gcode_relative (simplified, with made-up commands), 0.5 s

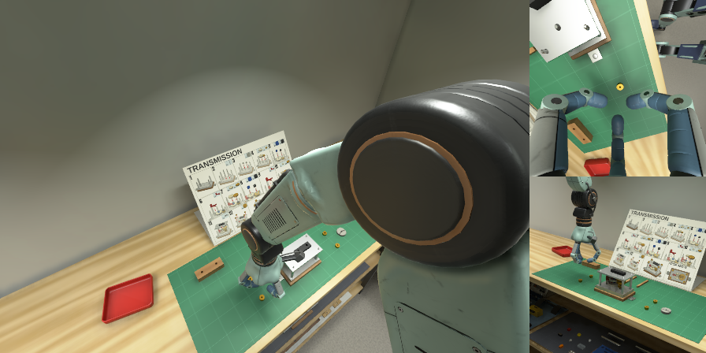R 331 171 90, 1 0 -100, -91 42 -1, 29, tips 0 -24 133, 19 11 132, -19 11 132. Base. Camera 57 201 724, 75 -8 -66, -11 -99 0

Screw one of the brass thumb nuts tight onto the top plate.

G91 G1 X-5.5 Y8.0 Z-42.4 A-0.3 B0.0 C4.2 S19.4
M100 (thumb) 0.0 4.7 -1.1
M100 (index) -2.7 -1.6 0.2
M100 (middle) 2.4 -0.9 0.2
